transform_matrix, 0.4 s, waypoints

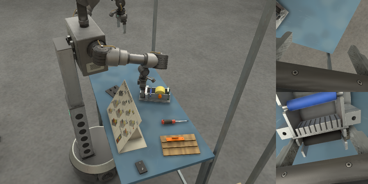R 413 -150 902, 0 0 -100, -53 -85 0, 93. L 361 140 1333, 0 0 -100, 0 100 0, 110. Base. Camera -248 -1452 2124, 33 69 -64, 91 -42 0
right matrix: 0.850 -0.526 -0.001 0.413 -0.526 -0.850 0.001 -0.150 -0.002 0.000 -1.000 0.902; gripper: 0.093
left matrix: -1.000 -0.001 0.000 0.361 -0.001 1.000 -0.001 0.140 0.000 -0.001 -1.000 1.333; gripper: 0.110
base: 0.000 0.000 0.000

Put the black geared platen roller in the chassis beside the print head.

right matrix: 0.850 -0.526 -0.002 0.413 -0.526 -0.850 0.001 -0.150 -0.002 0.001 -1.000 0.902; gripper: 0.104
